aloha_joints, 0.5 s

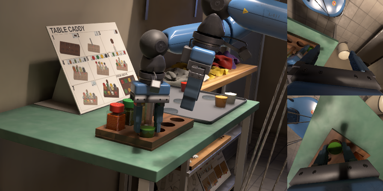R joints -45 19 62 0 -80 100, 404 109 49, 0 0 -100, 82 58 0, 45. L joints 6 -33 134 0 -91 1, 267 238 174, 17 2 -98, -12 99 0, 94. Torso joints 830. Base. Camera 46 1284 422, 30 -93 -23, -94 -32 8
[0.113, -0.585, 2.344, -0.006, -1.585, 0.009, 1.00, -0.788, 0.328, 1.074, -0.001, -1.404, 1.742, 0.48, 0.830, 0.000, 0.000, 0.000]

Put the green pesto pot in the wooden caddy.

[0.113, -0.585, 2.344, -0.005, -1.585, 0.009, 1.00, -0.788, 0.332, 1.062, -0.002, -1.396, 1.742, 0.64, 0.830, 0.000, 0.000, 0.000]
